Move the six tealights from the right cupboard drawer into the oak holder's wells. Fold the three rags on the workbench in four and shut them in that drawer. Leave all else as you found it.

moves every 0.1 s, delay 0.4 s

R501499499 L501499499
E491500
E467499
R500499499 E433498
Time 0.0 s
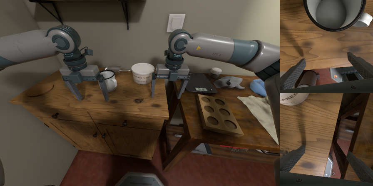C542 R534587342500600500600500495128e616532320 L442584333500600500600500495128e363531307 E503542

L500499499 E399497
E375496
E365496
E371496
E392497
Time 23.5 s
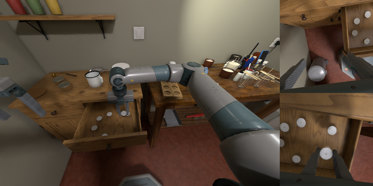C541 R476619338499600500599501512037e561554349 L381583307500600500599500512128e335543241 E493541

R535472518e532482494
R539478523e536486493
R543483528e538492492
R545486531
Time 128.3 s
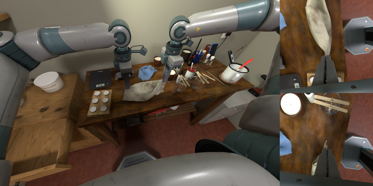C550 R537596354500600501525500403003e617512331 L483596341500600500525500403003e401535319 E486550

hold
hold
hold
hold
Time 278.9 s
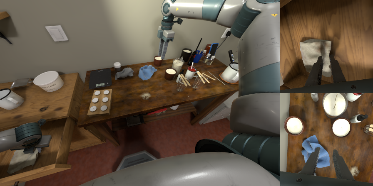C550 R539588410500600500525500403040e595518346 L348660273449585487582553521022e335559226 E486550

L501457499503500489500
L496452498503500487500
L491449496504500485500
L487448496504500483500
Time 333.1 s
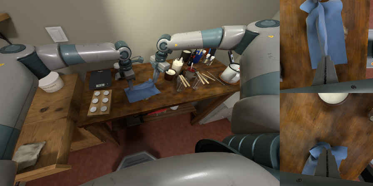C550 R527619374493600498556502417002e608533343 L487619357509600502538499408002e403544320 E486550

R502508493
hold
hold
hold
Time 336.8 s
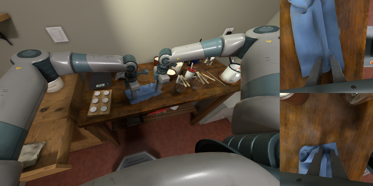C550 R532631364497600500529501404031e611537342 L490631349503600501539499408030e408549323 E486550

R502495494 L501495494
R501488495 L501488496
R500481497 L500481497
R499477499 L500477498
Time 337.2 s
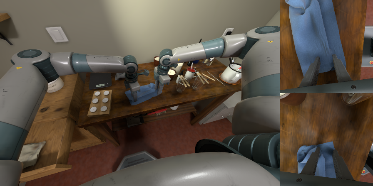C550 R532631363497600500529501404038e612537341 L491631347503600501539499408038e408549323 E486550

R498473502 L499474500
R496471505 L498471502
R495469508 L497468505
R495469509e492484501 L497469504
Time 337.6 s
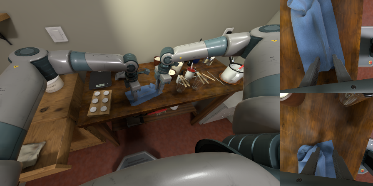C550 R533627361497600500529500404038e613536340 L491627346503600501539499408038e408547322 E486550

R496477507 L497477503
R498487503
hold
hold
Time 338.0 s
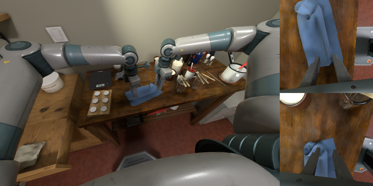C550 R532617364497600499529500404038e613532340 L491617347503600501539499408038e408542322 E486550

hold
R499507504500499499504 L499507493500495501500
R498516509501499498508 L499516487500489502504
R498523512501499497500 L499523483499485503500e503509502
R498525512 L498525484499485503500e503510502
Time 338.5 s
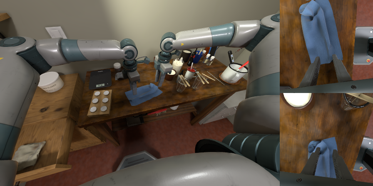C550 R531613365497600499529500404038e612528339 L490613348503600501539499408038e407539321 E486550

R498525509 L499525487499489502500e503511502
R499525505 L499525490
R499524502 L500525494
R499523500 L499523496
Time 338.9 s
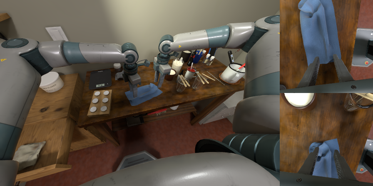C550 R531617368499600500530500405046e610530341 L490617345501600501547500412042e408540322 E486550

R499516499 L499517498
hold
hold
R500499499500500499490 L500499499501500500490
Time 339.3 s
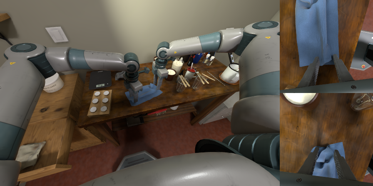C550 R531626371500600500530500405046e608535343 L490626342499600500556500417042e409544322 E486550

hold
hold
R499499499500500500497
hold
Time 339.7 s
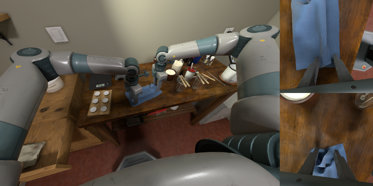C550 R531631371500600500530500405046e607537344 L490631342499600500556500417042e409547323 E486550

hold
hold
hold
hold
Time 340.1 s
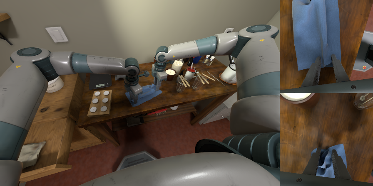C550 R531631371501600500530500405033e607537344 L490631342499600500556501417032e409547323 E486550

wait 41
R499499499500500500490 L499499498500500500490
hold
hold
hold
hold
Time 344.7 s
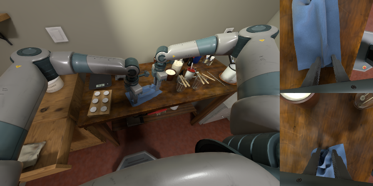C550 R531631371500600500530500405033e607537344 L490631342499600500556501417032e409547323 E486550

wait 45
R500499499501500500490 L499499499500500500490
hold
hold
R499500498500500500497 L500500499500500500497
hold
hold
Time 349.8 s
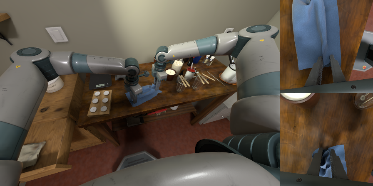C550 R531631371500600500530500405023e607537344 L490631342499600500556501417022e409547323 E486550

L499499499
R500499499500500500494 L499499499500500499494
R500499499500500500494 L499499499500500499494
R500500499
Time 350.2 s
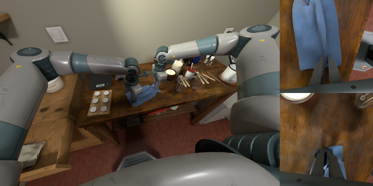C550 R531631371500600500530500405012e607537344 L490631342499600500556500417011e409547323 E486550

hold
hold
R500500499500500500490
hold
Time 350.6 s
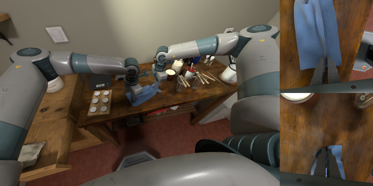C550 R531630371500600500530500405005e607537344 L490631342500600500556500417007e409548323 E486550

hold
hold
hold
R501494497 L499494499
R502488496 L499489499
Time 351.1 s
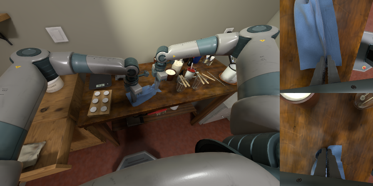C550 R531631371500600500530500405004e607537344 L490631342500600500556500417007e409548323 E486550

R503482495 L499484499
R503481494 L500484498
R503486495 L500488498
hold
L499497499
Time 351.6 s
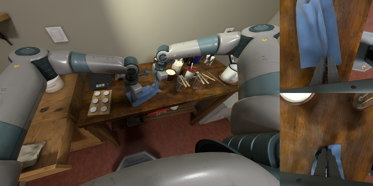C550 R531629370500600500530500405004e608536343 L490629342500600500556500417007e409547322 E486550

hold
hold
hold
R502497496501506500500 L500498497500502500500
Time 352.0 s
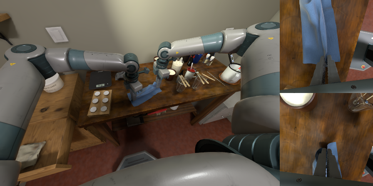C550 R532625369500600500531500405004e610534342 L490625342500600500556500417007e408544322 E486550

R505495493501513500500e503495497 L501496495500503500500
R508494491500518500500 L501495493500504500500
R508494490500519500500 L502494492500504500500
R508496491500520499500 L501496492500505500500
R507498491500520499500 L501498492500505500500
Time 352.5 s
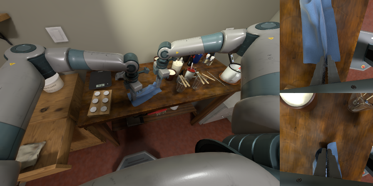C550 R532624369500600500529500404004e610534342 L490625342500600500555500417007e408544322 E486550

R507503491500518499500 L501503492
R507508491500515500500 L502507492
R506513490500513500500 L502512492
R505515491500512500500 L502514492
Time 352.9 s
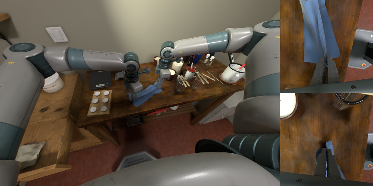C550 R535623366500600500508500400004e613533340 L491623340500600500551500414007e408543322 E486550

R504511494501509500500 L501511493
R502506496
hold
hold
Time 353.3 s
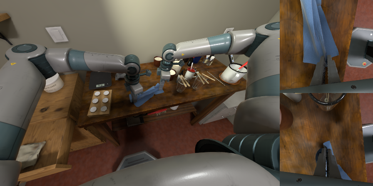C550 R537625363500600500489500401004e615534339 L492625338500600500549500413007e409545323 E486550

R500499499500500499500
hold
hold
hold
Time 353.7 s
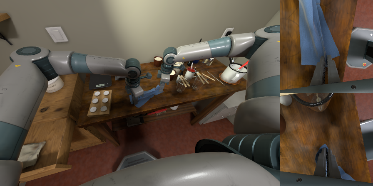C550 R538628362499600500481500402004e616536338 L492628336500600500549500413007e409547323 E486550

R498488501 L496488502e498491499
R495478503 L494477506e497482498
R492469505 L492468510e495478497
R491467506500499499500 L492466511
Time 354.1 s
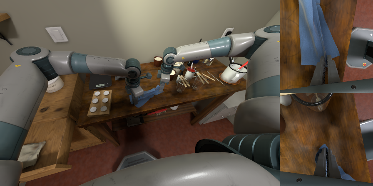C550 R538628362500600500481500402004e616536338 L492628336500600500549500413007e409547323 E486550

R490468508500493499500e490483503 L491468513500502500500
R491471510500485499500e489486504 L490470516500504501500
R490473512500480500500e489487504 L489473517500505501500
R490474513500478500500e489488504 L490474519500505500500
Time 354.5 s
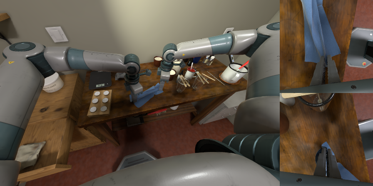C550 R537623363500600500481500402004e615533338 L491623338500600500549500413007e408542322 E486550

R490475514501478500500 L489477519500505500500
R490479515501479500500 L489479520500505500500
R490485517501484500500 L488485522500504500500
R490492519 L488492524
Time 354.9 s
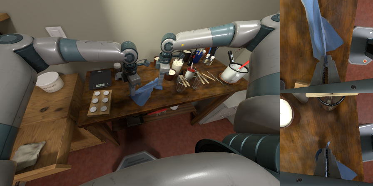C550 R534613366501600500495500400004e612528339 L488613343499600500546500411007e407536321 E486550

R490498520 L488499527
R490502521 L487503528
R490505521 L487505528501500500500
R490507522 L487507527
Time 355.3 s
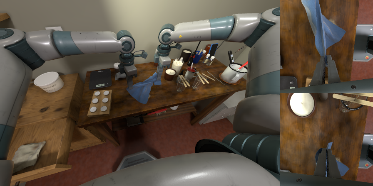C550 R531606372500600500518500402004e609525341 L485606351500600499541500409007e406533320 E486550

R491512522 L488512526
R491517522 L489517526e507511504
R491522521 L490522525
R491524522 L490524525
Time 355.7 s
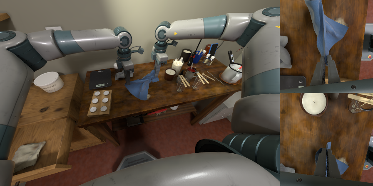C550 R528606379500600500521500402004e604525343 L481606360500600499540499408007e406535320 E486550

R491526521 L490526523
R492526520 L490526522
R493526517e480515510 L492526519
R494526515 L494526517
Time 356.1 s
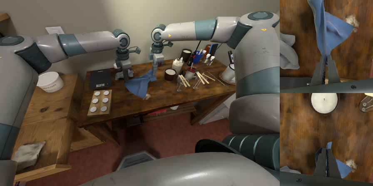C550 R525611387500600500521500402004e599529347 L477611369500600499540500408007e407538321 E486550

R495525513 L495526514
R495524511 L495524512
R497517507 L496517507
hold
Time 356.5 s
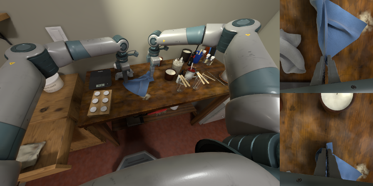C550 R522621394500600500521500402004e593534350 L474620377500600499540499408007e410545322 E486550

L499502500
hold
hold
hold
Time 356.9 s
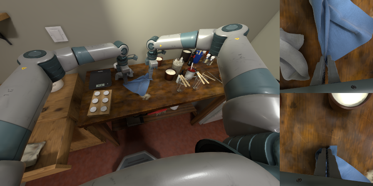C550 R521629398500600500521500402004e589538352 L473629382500600499540500408007e412550323 E486550

hold
R500499499500500499531
hold
hold
